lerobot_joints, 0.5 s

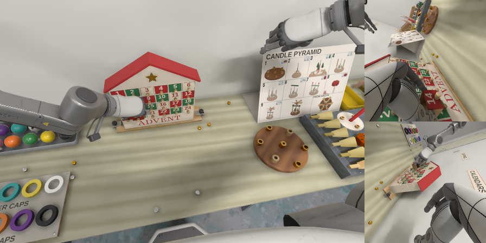R joints 108 104 -124 109 -28 32 63, 574 -389 352, 60 -3 -80, 6 100 1, 34, tips 13 16 134, 16 85 135, 6 47 80, -11 43 71. L joints 88 57 -121 120 -13 -22 60, 572 73 148, 56 0 -83, 0 100 0, 25, tips 14 -22 134, 17 -77 135, 7 -49 67, -11 -47 60. Torso joints 749. Base. Camera 128 -15 659, 59 -11 -80, -18 -98 0
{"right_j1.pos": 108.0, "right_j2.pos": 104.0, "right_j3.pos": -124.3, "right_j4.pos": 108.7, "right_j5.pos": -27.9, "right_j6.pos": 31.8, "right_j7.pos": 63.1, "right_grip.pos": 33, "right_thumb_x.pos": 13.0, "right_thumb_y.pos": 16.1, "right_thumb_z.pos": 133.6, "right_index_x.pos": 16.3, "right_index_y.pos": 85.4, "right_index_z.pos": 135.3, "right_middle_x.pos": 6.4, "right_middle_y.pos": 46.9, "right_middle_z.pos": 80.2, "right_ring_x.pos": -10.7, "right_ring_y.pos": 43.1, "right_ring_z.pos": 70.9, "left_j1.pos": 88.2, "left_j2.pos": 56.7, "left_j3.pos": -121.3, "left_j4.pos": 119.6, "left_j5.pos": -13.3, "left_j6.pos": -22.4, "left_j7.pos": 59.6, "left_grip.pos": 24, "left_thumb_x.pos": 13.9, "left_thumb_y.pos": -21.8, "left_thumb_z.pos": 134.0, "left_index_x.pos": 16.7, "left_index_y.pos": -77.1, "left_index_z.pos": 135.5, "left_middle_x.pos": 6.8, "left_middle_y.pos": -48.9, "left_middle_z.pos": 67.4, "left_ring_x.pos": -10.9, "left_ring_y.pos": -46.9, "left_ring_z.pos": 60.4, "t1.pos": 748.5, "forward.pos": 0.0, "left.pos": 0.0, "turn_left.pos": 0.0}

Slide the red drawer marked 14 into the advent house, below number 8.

{"right_j1.pos": 108.0, "right_j2.pos": 104.0, "right_j3.pos": -124.3, "right_j4.pos": 108.7, "right_j5.pos": -28.0, "right_j6.pos": 31.8, "right_j7.pos": 63.1, "right_grip.pos": 33, "right_thumb_x.pos": 12.9, "right_thumb_y.pos": 16.1, "right_thumb_z.pos": 133.6, "right_index_x.pos": 16.5, "right_index_y.pos": 84.6, "right_index_z.pos": 135.4, "right_middle_x.pos": 6.2, "right_middle_y.pos": 46.8, "right_middle_z.pos": 79.6, "right_ring_x.pos": -10.7, "right_ring_y.pos": 43.3, "right_ring_z.pos": 70.7, "left_j1.pos": 87.8, "left_j2.pos": 56.0, "left_j3.pos": -120.1, "left_j4.pos": 116.0, "left_j5.pos": -12.7, "left_j6.pos": -19.9, "left_j7.pos": 59.1, "left_grip.pos": 10, "left_thumb_x.pos": 14.9, "left_thumb_y.pos": -36.8, "left_thumb_z.pos": 131.8, "left_index_x.pos": 17.4, "left_index_y.pos": -63.1, "left_index_z.pos": 132.3, "left_middle_x.pos": 6.8, "left_middle_y.pos": -48.5, "left_middle_z.pos": 67.6, "left_ring_x.pos": -10.8, "left_ring_y.pos": -46.3, "left_ring_z.pos": 60.5, "t1.pos": 748.6, "forward.pos": 0.0, "left.pos": 0.0, "turn_left.pos": 0.0}
